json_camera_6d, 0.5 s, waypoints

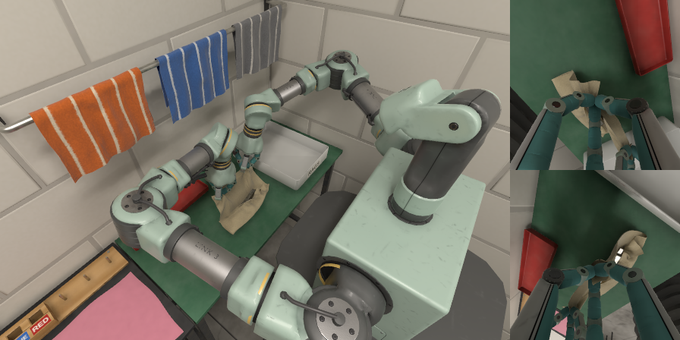R -40 -11 963, -20 71 67, 78 53 -33, 0, tips 0 -7 142, 8 1 143, -8 4 142. L -112 73 886, -10 63 77, -83 -48 28, 1, tips 0 8 143, 8 -4 143, -7 -5 143. Base. Camera 1625, -3 -70 -72
{"right": {"position": [-0.040, -0.011, 0.963], "rotation": [0.591, -0.460, 0.663, 0.781, 0.534, -0.325], "gripper": 0.000, "thumb": [0.000, -0.007, 0.142], "index": [0.008, 0.001, 0.143], "middle": [-0.008, 0.004, 0.142]}, "left": {"position": [-0.112, 0.073, 0.886], "rotation": [-0.551, 0.613, -0.566, -0.829, -0.483, 0.283], "gripper": 0.001, "thumb": [0.000, 0.008, 0.143], "index": [0.008, -0.004, 0.143], "middle": [-0.007, -0.005, 0.143]}, "base": [0.000, 0.000, 0.000]}

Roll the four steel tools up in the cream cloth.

{"right": {"position": [0.002, 0.013, 0.940], "rotation": [0.596, -0.485, 0.640, 0.798, 0.443, -0.408], "gripper": 0.027, "thumb": [0.000, 0.015, 0.127], "index": [-0.023, -0.013, 0.115], "middle": [0.021, -0.012, 0.117]}, "left": {"position": [-0.071, 0.097, 0.863], "rotation": [-0.585, 0.647, -0.489, -0.809, -0.421, 0.411], "gripper": 0.027, "thumb": [0.000, -0.014, 0.127], "index": [-0.021, 0.012, 0.117], "middle": [0.022, 0.012, 0.116]}, "base": [0.000, 0.000, 0.000]}
